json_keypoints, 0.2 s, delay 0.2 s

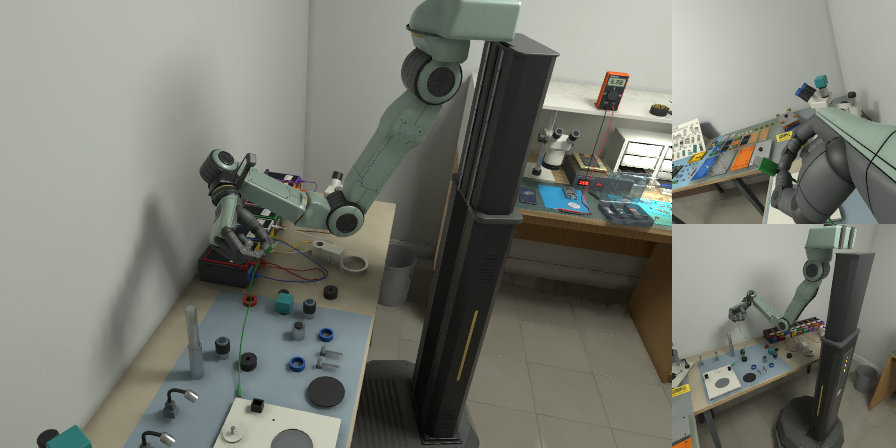R 456 289 1121, -73 42 -54, 49 87 0, 0, tips 22 45 129, 27 62 131, 8 54 76, -13 52 67. Base. Camera 406 1177 1745, -9 -85 -52, -100 7 6
{"arm": {"points": [543.9, 238.5, 1185.6, 451.2, 279.9, 1121.0, 461.0, 297.3, 1121.1], "thumb": [22.5, 45.2, 128.9], "index": [27.0, 62.5, 131.0], "middle": [8.0, 53.7, 75.7], "ring": [-13.5, 51.8, 67.1]}, "base": [0.0, 0.0, 0.000]}

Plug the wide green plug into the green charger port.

{"arm": {"points": [563.5, 266.5, 1258.3, 462.7, 312.3, 1211.1, 472.5, 329.7, 1211.2], "thumb": [23.4, 52.7, 125.2], "index": [27.2, 54.5, 125.9], "middle": [8.0, 53.7, 75.6], "ring": [-13.5, 51.8, 67.0]}}
